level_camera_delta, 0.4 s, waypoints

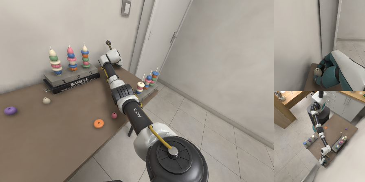R -108 410 795, -45 77 45, 71 0 71, 10, tips 15 30 124, 16 66 125, 6 44 73, -10 40 65, -21 39 58. Base. Head -60 33. Camera 426, 15 63 76, 97 -23 0

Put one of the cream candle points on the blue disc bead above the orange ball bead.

R496455491499497500490t501511497i501488497m500500496r500500496l501500496 B500500500
